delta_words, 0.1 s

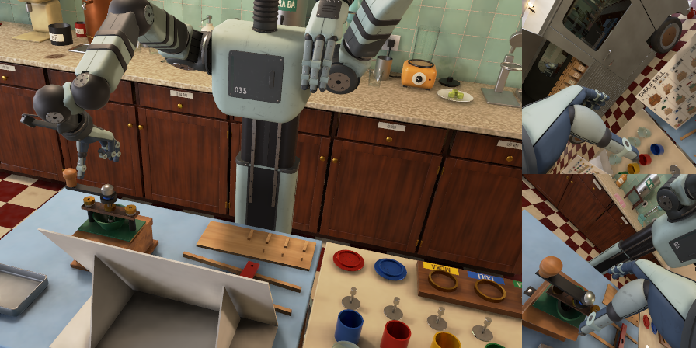R -333 515 881, 0 100 -3, 44 3 90, 81, tips 13 -11 103, 20 89 104, 5 90 105, -9 34 56. L 98 233 725, 0 100 0, 25 0 97, 81, tips 13 10 103, 18 -89 104, 3 -89 105, -11 -90 102. Base. Camera 776, 3 51 86, 100 -6 0

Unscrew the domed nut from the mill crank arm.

R right 7 down 2 away 4 tipaway 2 cw 5t500500500r500500500 L right 0 tipaway 0 B500500500
